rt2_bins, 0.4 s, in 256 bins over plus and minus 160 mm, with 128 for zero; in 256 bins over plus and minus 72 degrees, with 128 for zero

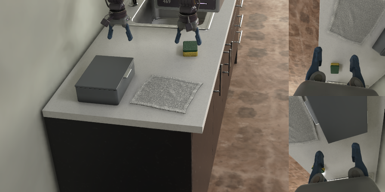R 411 -194 181, 0 0 -100, 0 -100 0, 72. L 409 87 186, 0 0 -100, 0 -100 0, 72. Base. Camera 2042 476 1032, -79 -28 -54, -30 95 -6

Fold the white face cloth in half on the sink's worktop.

0 126 155 122 128 128 97 142 133 143 115 128 128 97 145 128 128 128
